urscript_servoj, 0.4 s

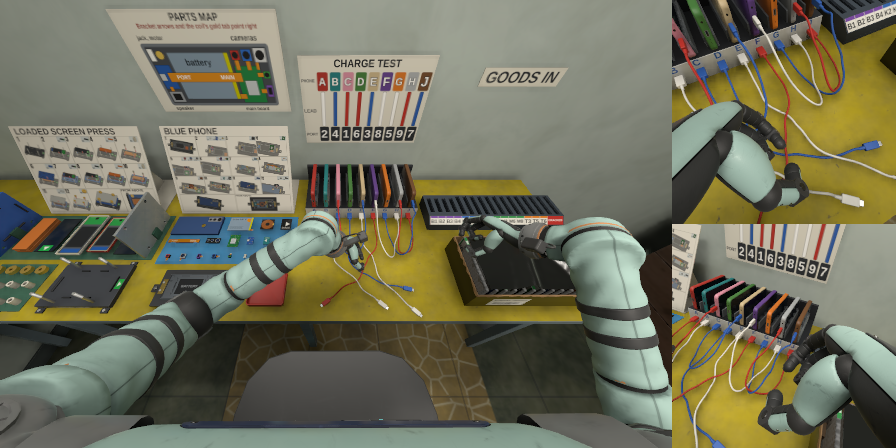R joints -1 39 17 129 93 -94 60, 378 -287 1016, 1 57 -82, 100 -3 0, 14, tips 14 21 91, 14 58 92, 5 37 62. L joints 37 15 -46 102 65 -94 104, 382 -74 907, -40 -52 -76, -90 7 42, 11, tips 15 -23 90, 14 -56 92, 6 -37 63. Torso joints 319. Base. Head 0 49. Camera 98 -2 1442, 62 0 -79, 0 -100 0
servoj([-0.0244, 0.6727, 0.2987, 2.2513, 1.6246, -1.6391, 1.0506]) # right
rq_move(211) # right
set_thumb([0.014, 0.021, 0.091]) # right
set_index([0.014, 0.058, 0.092]) # right
set_middle([0.005, 0.037, 0.062]) # right
servoj([0.6401, 0.2656, -0.8097, 1.7771, 1.1366, -1.6355, 1.8224]) # left
rq_move(220) # left
set_thumb([0.015, -0.023, 0.090]) # left
set_index([0.014, -0.056, 0.092]) # left
set_middle([0.006, -0.037, 0.063]) # left
set_torso([0.319])
set_base([0.000, 0.000, 0.0000])
set_head([-0.0029, 0.8501])

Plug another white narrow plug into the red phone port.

set_middle([0.006, 0.037, 0.062]) # right
servoj([0.5799, 0.2946, -0.8754, 1.7708, 1.0413, -1.3741, 1.4308]) # left
set_thumb([0.015, -0.022, 0.090]) # left
set_base([0.000, 0.000, 0.0002])
